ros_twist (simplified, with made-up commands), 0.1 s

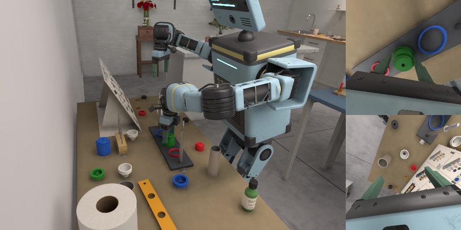R 348 -273 1152, 0 0 -100, 72 69 0, 110. L 398 40 939, 0 -1 -100, -69 -72 0, 64. Base. Camera 706 910 1513, -31 -84 -45, -94 33 4

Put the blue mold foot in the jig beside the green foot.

right_twist: {linear: {x: 0.000, y: 0.000, z: 0.000}, angular: {x: 0.00, y: 0.00, z: 0.00}}
right_gripper: {position: 0.110}
left_twist: {linear: {x: 0.003, y: 0.003, z: 0.120}, angular: {x: 0.00, y: 0.00, z: 0.00}}
left_gripper: {position: 0.088}
cmd_vel: {linear: {x: 0.000, y: 0.000}, angular: {z: 0.00}}
